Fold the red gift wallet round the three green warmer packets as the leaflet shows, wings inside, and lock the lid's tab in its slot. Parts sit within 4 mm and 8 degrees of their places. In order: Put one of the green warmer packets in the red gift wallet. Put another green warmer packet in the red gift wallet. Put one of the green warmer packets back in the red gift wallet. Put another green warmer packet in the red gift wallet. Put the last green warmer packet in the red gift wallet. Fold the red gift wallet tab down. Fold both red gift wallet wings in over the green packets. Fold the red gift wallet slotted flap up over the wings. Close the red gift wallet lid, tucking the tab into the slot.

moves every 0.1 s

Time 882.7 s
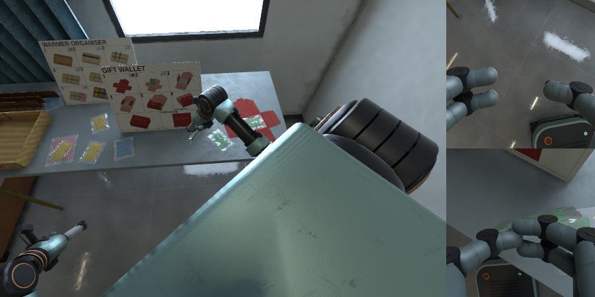C560 R475664368468592522580514558000t500493630i512501631m488503629e550629301 L382657266470582549586500551040t500529630i512472631m488472631e445630175

R554499516502511499500t500502498m500500501
R550499523502511499500
R543499532501510499500
R538499539501510499500
R532499544502509500500
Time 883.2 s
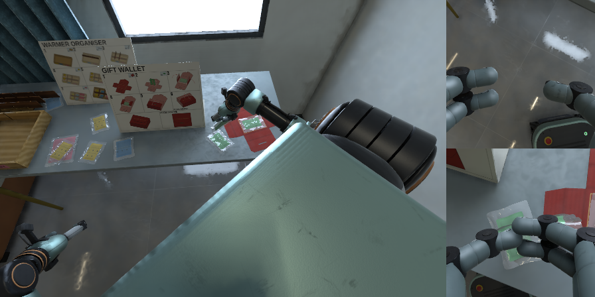C560 R500664382475592530590511542000t500493630i512501631m488504630e574615313 L382657266470582549586500551040t500529630i512472631m488472631e444630175

R528500546502508500500
R527500547502508500500
R528500549502508499500
R527500548502508499500
R527499548502508499500t500503498m500499499
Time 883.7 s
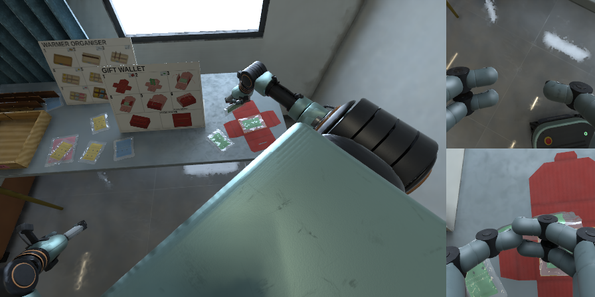C561 R514665408480591536595510529000t500493630i512501631m488504630e574608323 L382657266470582549586500551040t500529630i512472631m488472631e444630175

R525499546502508500500i500497498
R524499543502507500500t500504498
R519500533501506499500t500504497
R513499523501504499500m500499499
R506499510t500504497
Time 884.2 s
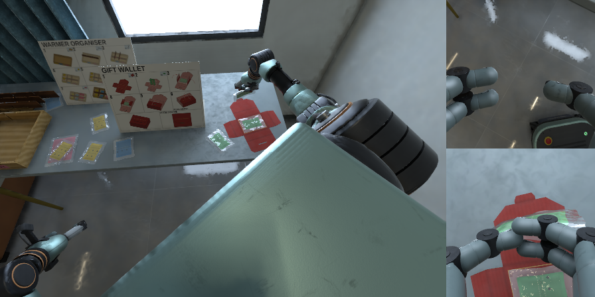C561 R525665428484591539598509518000t500494630i512501630m488503629e565605332 L382657266470582549586500551040t500529630i512472631m488472631e444630174

Rt500503498
Rt500502498i500498499m500500501
R500498499t500502499
hold
hold
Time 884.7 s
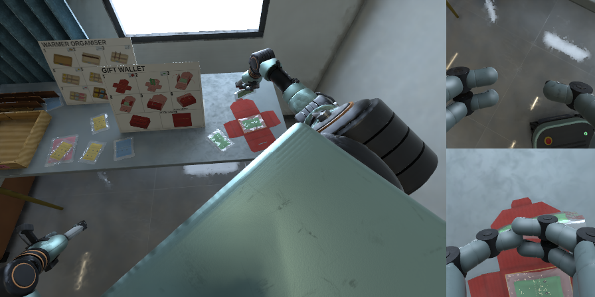C561 R525665429485591540598509518000t500493630i512501631m488504630e565605332 L382657266470582549586500551040t500529630i512472631m488472631e444630174

hold
hold
R499498498
hold
R500498498
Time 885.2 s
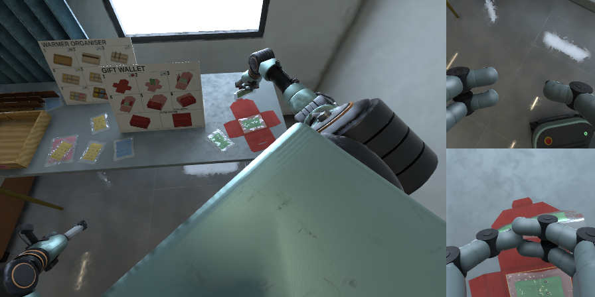C561 R525665429485590540598509518000t500493630i512501631m488504630e565605332 L382657266470582549586500551040t500529630i512472631m488472631e444630174

hold
hold
hold
hold
hold
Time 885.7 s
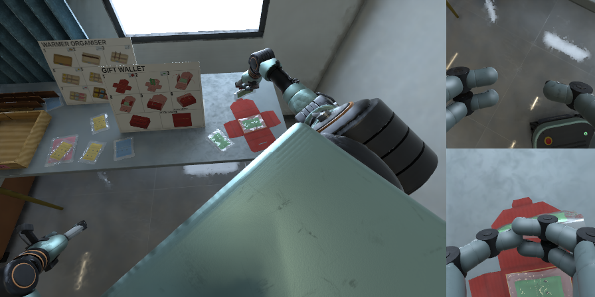C561 R525665429485591540598509518000t500493630i512501631m488504630e565605332 L382657266470582549586500551040t500529630i512472631m488472631e444630174

hold
hold
hold
hold
hold
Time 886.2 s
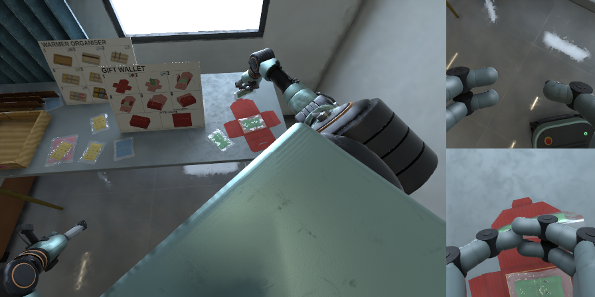C561 R525665429485591540598509518000t500493630i512501631m488504630e565605332 L382657266470582549586500551040t500529630i512472631m488472631e444630174

hold
hold
hold
hold
hold
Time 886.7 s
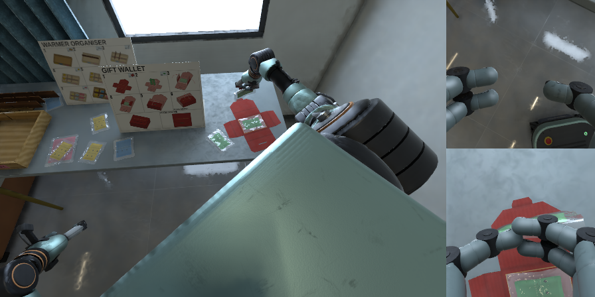C561 R525665429485591540598509518000t500493630i512501631m488504630e565605332 L382657266470582549586500551040t500529630i512472631m488472631e444630174

hold
hold
hold
hold
hold
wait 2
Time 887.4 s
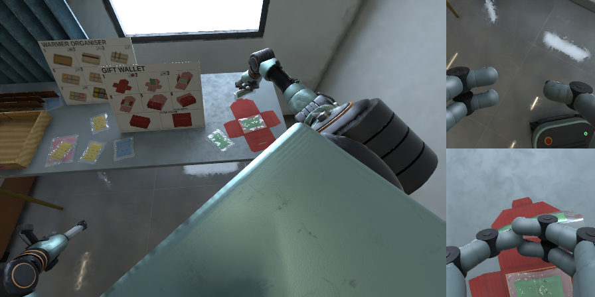C561 R525665429485591540598509518000t500493630i512501631m488504630e565605332 L382657266470582549586500551040t500529630i512472631m488472631e444630174

hold
hold
hold
hold
hold
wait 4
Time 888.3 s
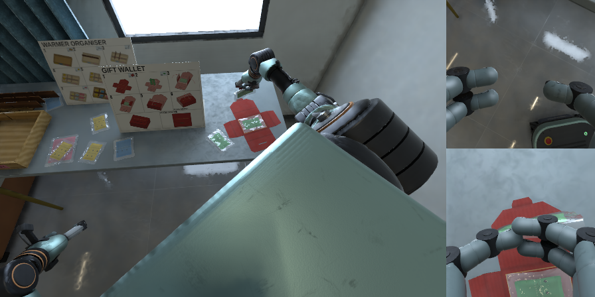C561 R525665429485591540598509518000t500493630i512501631m488504630e565605332 L382657266470582549586500551040t500529630i512472631m488472631e444630174

hold
hold
hold
hold
hold
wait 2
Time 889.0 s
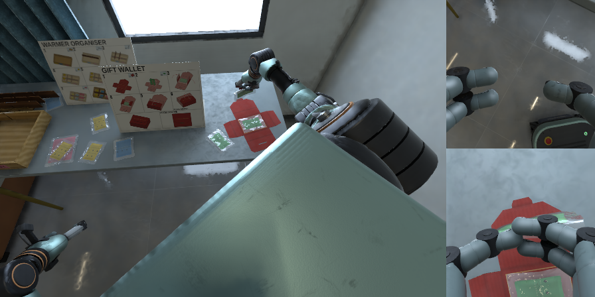C561 R525665429485591540598509518000t500493630i512501631m488504630e565605332 L382657266470582549586500551040t500529630i512472631m488472631e444630174

hold
hold
hold
hold
hold
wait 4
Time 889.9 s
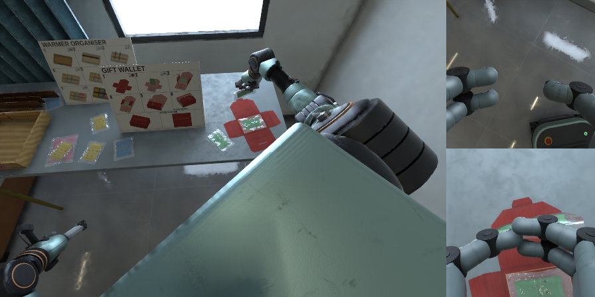C561 R525665429485591540598509518000t500493630i512501631m488504630e565605332 L382657266470582549586500551040t500529630i512472631m488472631e444630174

hold
hold
hold
hold
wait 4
R500500498501501500500
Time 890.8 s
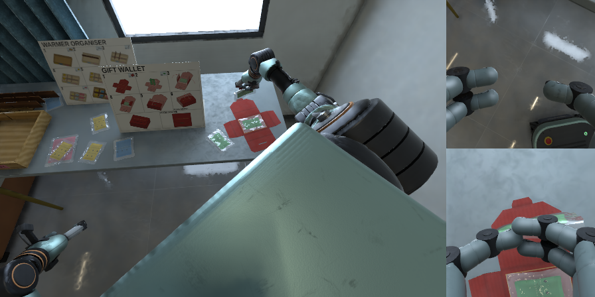C561 R525665429485590540598509518000t500493630i512501631m488504630e565605332 L382657266470582549586500551040t500529630i512472631m488472631e444630174

R501508495501502500500
R503518491500503500500
R505521486500503500500
R507520481
R508515476501501500500
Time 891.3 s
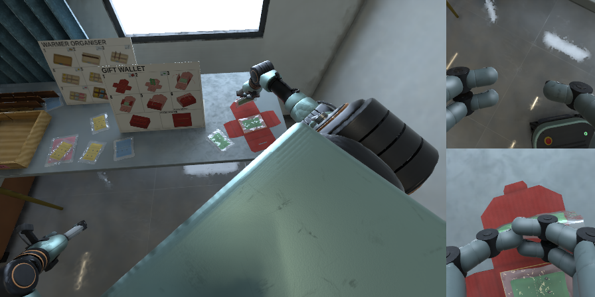C561 R528675422486590541599509514000t500493630i512501631m488504630e567608328 L382657266470582549586500551040t500529630i512472631m488472631e444630174

R509508475
R509506473500501500500
R509506474499501500500
R508507475498501500500
R508508478497502500500
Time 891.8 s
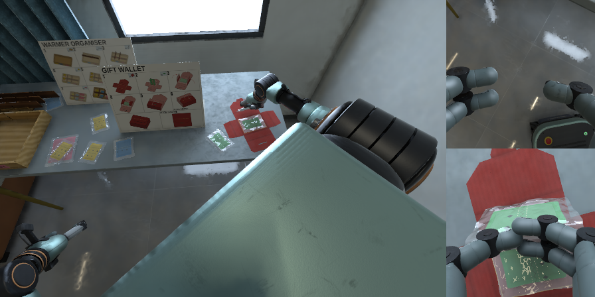C561 R532679410487591540599509512000t500493630i512501631m488504630e579607321 L382657266470582549586500551040t500529630i512472631m488472631e444630175

R507510479496503500500
R507510481495504500500
R507510482495504500500
R506511483495504500500
R505512486495504500500
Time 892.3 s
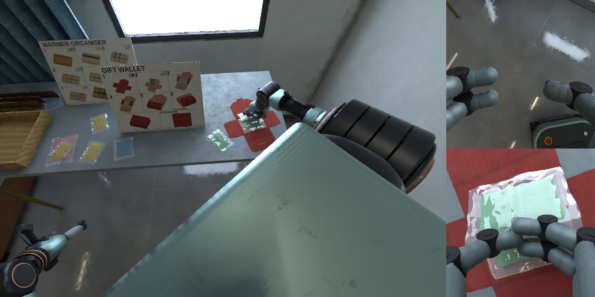C561 R535685401490594533599509504000t500493630i512501631m488504630e582607317 L382657266470582549586500551040t500529630i512472631m488472631e444630175

R504512489494505499500
R503511491493505500500
R503510491494504500500
R503509492494502500500
R503507492495501500500
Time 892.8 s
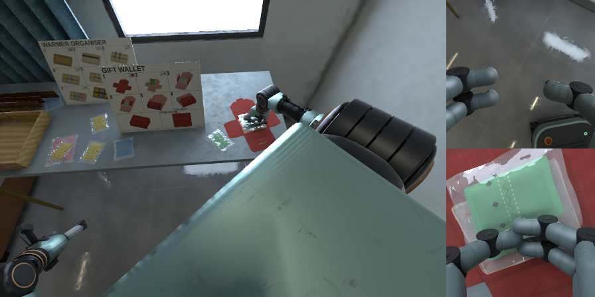C561 R537691396492597523600509497000t500493630i512501631m488504631e579610317 L382657266470582549586500551040t500529630i512472631m488472631e444630175

R501503495497501500500
R501500497
hold
hold
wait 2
R501499500
